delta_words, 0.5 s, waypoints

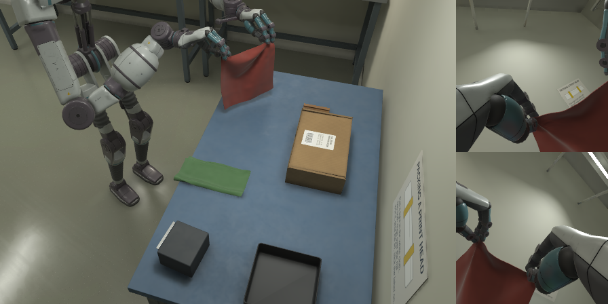R -21 821 1247, 74 55 -40, 48 -84 -26, 0, tips 24 61 148, 30 74 156, 6 69 155. L 148 819 1347, 48 56 -67, -34 83 45, 0, tips 23 -58 149, 30 -73 156, 6 -69 155. Base. Camera 1939, 0 74 68, 100 0 0

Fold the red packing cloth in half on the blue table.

R left 18 up 3 near 18 cw 15t501504498i500495498m500499499 L left 2 up 2 near 65 cw 15t502491497i500505499m500501500 B500500500
